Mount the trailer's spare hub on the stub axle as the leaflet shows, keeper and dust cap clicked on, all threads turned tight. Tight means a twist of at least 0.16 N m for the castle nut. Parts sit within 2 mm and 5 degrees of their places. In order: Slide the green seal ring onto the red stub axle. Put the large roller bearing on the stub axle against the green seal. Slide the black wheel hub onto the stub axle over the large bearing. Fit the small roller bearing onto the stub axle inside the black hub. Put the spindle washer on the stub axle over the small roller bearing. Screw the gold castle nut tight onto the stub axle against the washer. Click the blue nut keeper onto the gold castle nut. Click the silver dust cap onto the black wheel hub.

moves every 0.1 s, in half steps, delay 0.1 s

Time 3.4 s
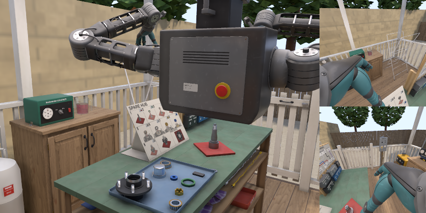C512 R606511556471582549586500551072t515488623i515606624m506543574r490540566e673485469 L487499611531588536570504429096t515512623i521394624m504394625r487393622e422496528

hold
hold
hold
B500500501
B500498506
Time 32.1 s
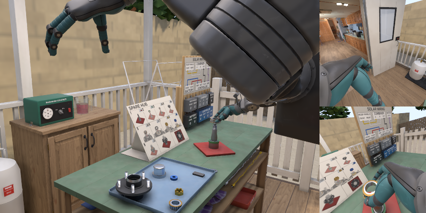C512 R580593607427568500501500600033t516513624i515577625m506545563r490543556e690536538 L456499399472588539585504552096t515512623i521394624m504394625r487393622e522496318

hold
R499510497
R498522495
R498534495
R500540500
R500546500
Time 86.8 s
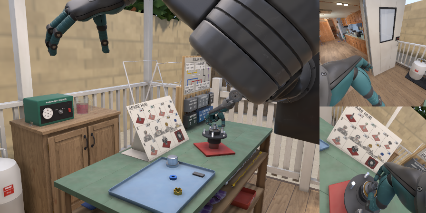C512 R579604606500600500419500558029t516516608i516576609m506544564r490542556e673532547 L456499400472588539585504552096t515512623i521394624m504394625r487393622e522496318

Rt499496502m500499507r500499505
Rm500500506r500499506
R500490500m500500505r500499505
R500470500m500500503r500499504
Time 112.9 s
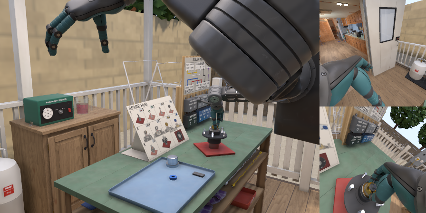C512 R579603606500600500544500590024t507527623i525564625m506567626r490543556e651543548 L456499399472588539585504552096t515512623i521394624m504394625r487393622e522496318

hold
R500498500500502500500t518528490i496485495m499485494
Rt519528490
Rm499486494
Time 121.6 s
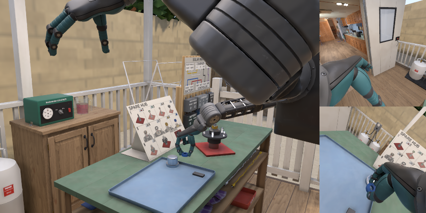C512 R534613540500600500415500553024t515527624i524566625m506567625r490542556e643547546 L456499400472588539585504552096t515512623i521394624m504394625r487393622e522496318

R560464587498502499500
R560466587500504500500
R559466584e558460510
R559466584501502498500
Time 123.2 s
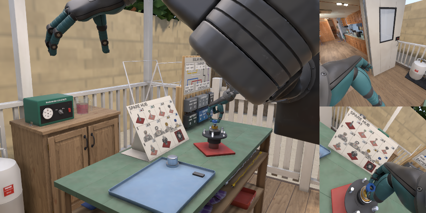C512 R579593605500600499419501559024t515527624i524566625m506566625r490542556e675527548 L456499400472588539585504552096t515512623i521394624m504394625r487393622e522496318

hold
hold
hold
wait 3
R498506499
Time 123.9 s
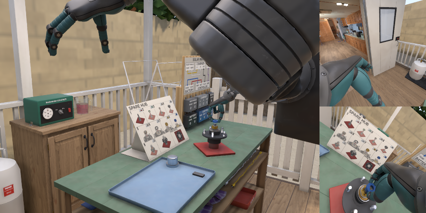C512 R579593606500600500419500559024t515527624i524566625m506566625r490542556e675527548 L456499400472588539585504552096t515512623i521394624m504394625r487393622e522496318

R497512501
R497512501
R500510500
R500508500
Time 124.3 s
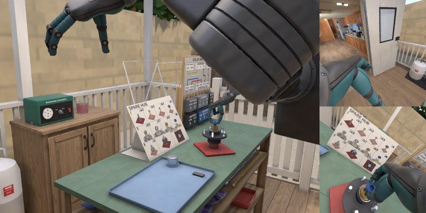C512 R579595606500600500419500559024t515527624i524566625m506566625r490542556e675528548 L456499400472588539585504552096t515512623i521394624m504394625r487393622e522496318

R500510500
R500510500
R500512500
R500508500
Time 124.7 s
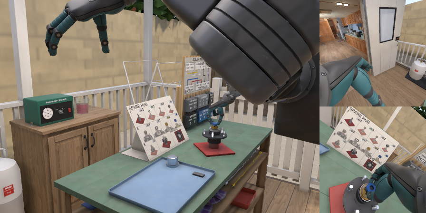C512 R579597606500600500419501559024t515527624i524566625m506566625r490542556e674529548 L456499400472588539585504552096t515512623i521394624m504394625r487393622e522496318

hold
hold
Rt500513497i499493498m500494498r500501500
Rt500504499i500498499m500498499r500501500
Rt500499500i500501500m500501500r500499500
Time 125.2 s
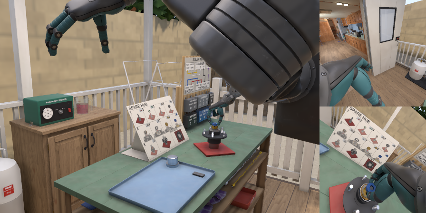C512 R579598606500600500419500559025t515527624i524566625m506566625r490543556e674529548 L456499400472588539585504552096t515512623i521394624m504394625r487393622e522496318

Rt500497500i500503500m500503500r500499500
Rt500495500i500505500m500505500
Rt500492500i499508500m500508500r500499504
Rt500495500i499506500m500506500r500498506
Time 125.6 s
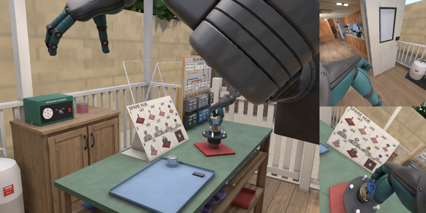C512 R579598606500600500419501559036t515521624i524572625m506572625r490542557e674529548 L456499399472588539585504552096t515512623i521394624m504394625r487393622e522496318

Ri500503500m500503500r500498506
R500498500r500500506
R503486497r500500504
R509474493
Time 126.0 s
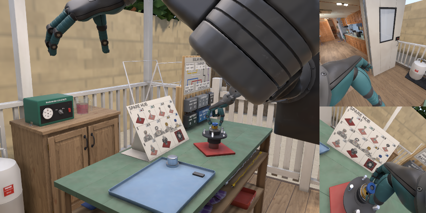C512 R579597605500600500419501559042t515519624i524575625m506575625r490540565e675529548 L456499399472588539585504552096t515512623i521394624m504394625r487393622e522496318

R523478486r500500501
R532492479
R527508481
R513514490
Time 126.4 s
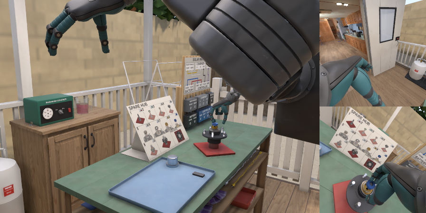C512 R584595602500600500419500559042t515519624i524575625m506575625r490540566e681527546 L456499399472588539585504552096t515512623i521394624m504394625r487393622e522496318

R503516497
R504520495m500500501
R507526494
R507532492
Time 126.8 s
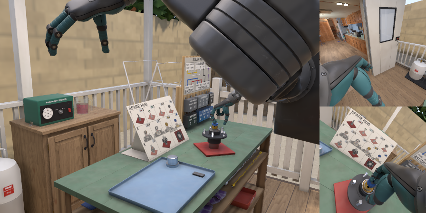C512 R584595602498600501419498559040t515519624i524574625m506574624r490540566e682527545 L456499400472588539585504552096t515512623i521394624m504394625r487393622e522496318

R510538491i499501501
R511540489m500502502
R513546490i499503502
R513550488m501504502
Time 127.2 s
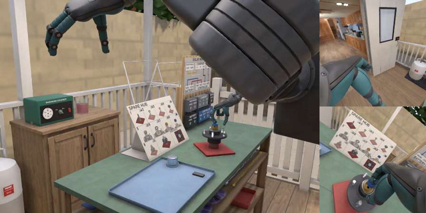C512 R584596603496600502419496558038t515519624i524572624m506572624r490540566e682527545 L456499400472588539585504552096t515512623i521394624m504394625r487393622e522496318

R516552487i500505502m501505502
R516550487i500506502m501507503
R513538488i499507502
R508526490i499507502m501507503
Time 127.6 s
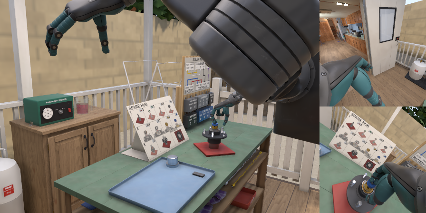C512 R584596602496600502419495558039t515519624i524573625m506573625r490540566e683527545 L456499400472588539585504552096t515512623i521394624m504394625r487393622e522496318

R505512493m501507503
R499500497i499506501e486494507
R486496507e476494512
R474494517i500502500
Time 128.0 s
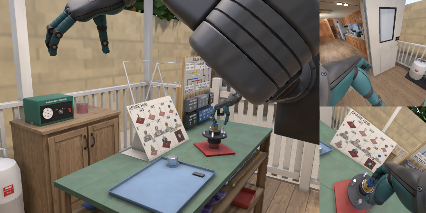C512 R584595602499600500419499559045t515519624i523579627m507577627r490540566e681526546 L456499400472588539585504552096t515512623i521394624m504394625r487393622e522497318

R470504520i501497499m500502500
R476514516i501496499m499500499
R486522509m499496498
R494522504i500498500
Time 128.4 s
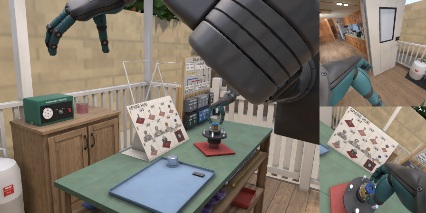C512 R579597606500600499419501559043t515519624i524576626m506578626r490540566e674528548 L456499400472588539585504552096t515512623i521394624m504394625r487393622e522496318

R502516501m500497499
hold
R500500500
hold
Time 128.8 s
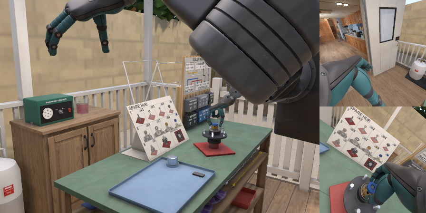C512 R579599606500600500419501559041t515519624i524575626m506575625r490540566e674529548 L456499400472588539585504552096t515512623i521394624m504394625r487393622e522496318

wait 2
Rt500512500i500487500m500488500
hold
Rt500511500i500493500m500489500
Rt501501499i499497499m500498499
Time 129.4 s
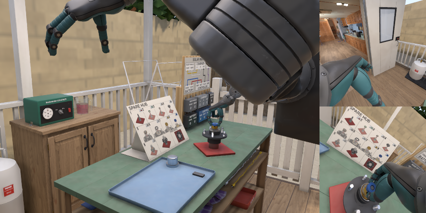C512 R579599606500600500419500559026t515525625i524566626m506567626r490540566e674529548 L456499400472588539585504552096t515512623i521394624m504394625r487393622e522496318

Rt501506498i499495498m500497498r500500499
Rt501511497i499493498m500495497r500500497
Rt501512497m500494497
R501496498t501512497i499492498m500493497r500500497
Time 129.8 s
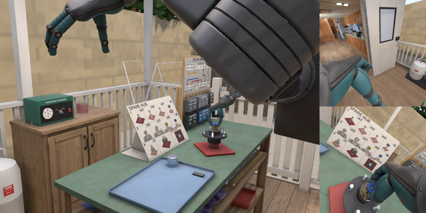C512 R579599606500600500419500559026t515526624i524566626m507568625r490540563e674529548 L456499400472588539585504552096t515512623i521394624m504394625r487393622e522496318

R500494500r500500497
hold
R500496500r500500497
hold
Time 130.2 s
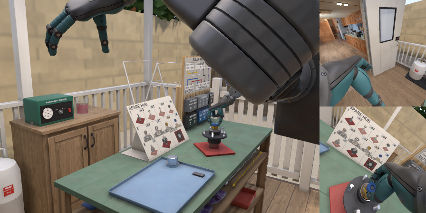C512 R579599606500600500419501559025t515527624i525566626m507568625r490540560e674529548 L456499399472588539585504552096t515512623i521394624m504394625r487393622e522496318

Rr500501497
Rt501505499i499496499m500496499r500500499
Rt500499500i500499500m500499500r500500502
Rt500498500i500502500m500502500
Rt500496500i500504500m500505500
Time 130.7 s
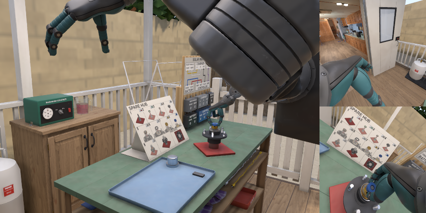C512 R579598606500600500419501559027t515525624i525567626m507568626r490540559e674529548 L456499400472588539585504552096t515512623i521394624m504394625r487393622e522496318

Rt500490500i500513499m500511500r500500502
Rt500482500i499520499m500517500r500500504
Ri499516499r500500504
Ri499508500r500500504
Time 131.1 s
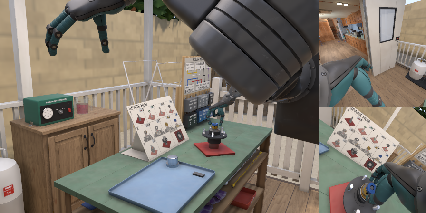C512 R579598606500600500419500559056t514512624i524583625m507583626r490540563e674529548 L456499400472588539585504552096t515512623i521394624m504394625r487393622e522496318

Ri500501500
hold
R500488500
R499468497
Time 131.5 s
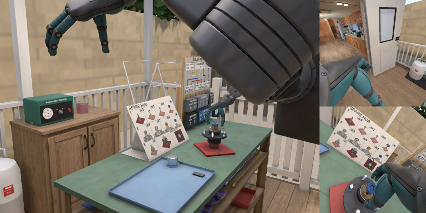C512 R579598606500600500419501559066t514506624i524587625m507587626r490540566e674529548 L456499399472588539585504552096t515512623i521394624m504394625r487393622e522496318

R481464482500498500500
R454484458500494500500t501501500
R431510436500492500500
R424524426500490500500
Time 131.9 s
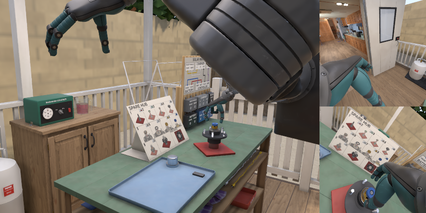C512 R573593600500600500418500557066t515506624i524587625m507587626r490540566e672529549 L456499400472588539585504552096t515512623i521394624m504394625r487393622e522496318

R423532424500490500500
R419534422500490500500e448522507
R419534422500490500500e444522505
R421532423500488500500e443522503
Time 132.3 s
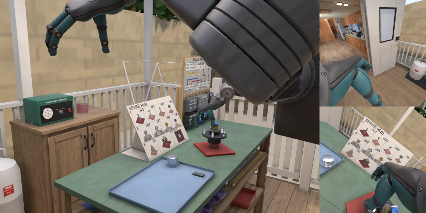C512 R557600584501600500414501551065t515507624i524587625m507587626r490540566e662533550 L456499400472588539585504552096t515512623i521394624m504394625r487393622e522496318

R423534424500488500500e440528500
R420532425500490500500e434528497
R420532425500490500500e431528494
R420532425500490500500e431528490
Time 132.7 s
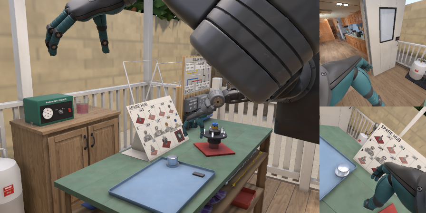C512 R540606569501600500410501544065t515507624i524587625m507587626r490540566e648539549 L456499399472588539585504552096t515512623i521394624m504394625r487393622e522496318

R425534425499490502500e430528487
R426530427499490502500
R438524440502492501500
R453520455500494500500
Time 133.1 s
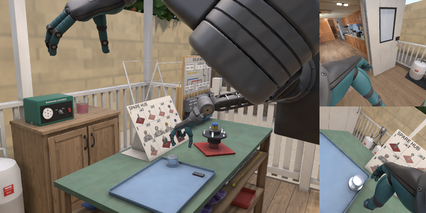C512 R525613554500600500407500537065t515507624i524587625m507587626r490540566e635544546 L456499400472588539585504552096t515512623i521394624m504394625r487393622e522496318

R472514474500496500500
hold
R498500499
hold
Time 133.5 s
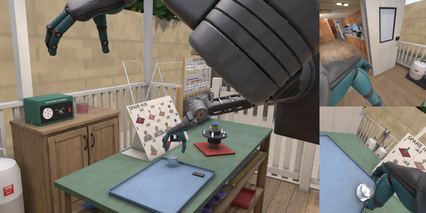C512 R520615549500600500406500535065t515507624i524587625m507587626r490540566e631546544 L456499400472588539585504552096t515512623i521394624m504394625r487393622e522496318

hold
hold
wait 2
R492516503
R487532506
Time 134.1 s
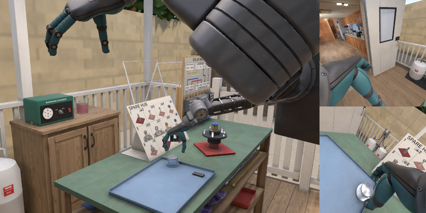C512 R520615549500600500406500535065t515507624i524587625m507587626r490540566e630546544 L456499400472588539585504552096t515512623i521394624m504394625r487393622e522496318

R488540504
R494538504
R497536503
R499532502
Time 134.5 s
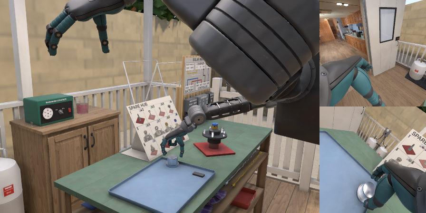C512 R518623550501600500406501535065t515507624i524587625m507587626r490540566e627550542 L456499400472588539585504552096t515512623i521394624m504394625r487393622e522496318

R500528500
R500526500e493504495
R500516500
hold
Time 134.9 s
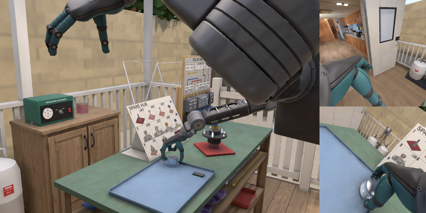C512 R517629550500600500406500535065t515507624i524587625m507587626r490540566e626551540 L456499399472588539585504552096t515512623i521394624m504394625r487393622e522496318

hold
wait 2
Rt500506500i500494500m500494500
Rt500513500i500488500m500488500
Rt500512500i500488500m500488500
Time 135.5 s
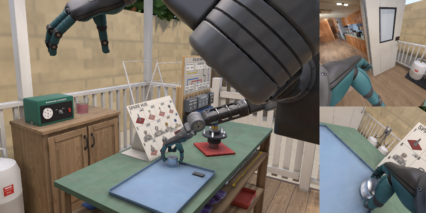C512 R518629550500600500406500535059t515510624i524583625m507584626r490540566e626551541 L456499400472588539585504552096t515512623i521394624m504394625r487393622e522496318

Rt500511500i500488500m500487500
Rt500504500i499498500m499497499
R500502500t501519496i498492498m499493497r500500498
Rt503534491i498487497m499487495r500500497
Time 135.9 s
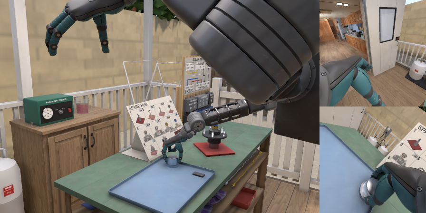C512 R517629550500600500406500535046t515515625i524576626m506576626r490540566e626551540 L456499399472588539585504552096t515512623i521394624m504394625r487393622e522496318

Rt503537489i498483496m500484494
Rt503537488i498479495m500481494r500500497
Rr500500497
hold
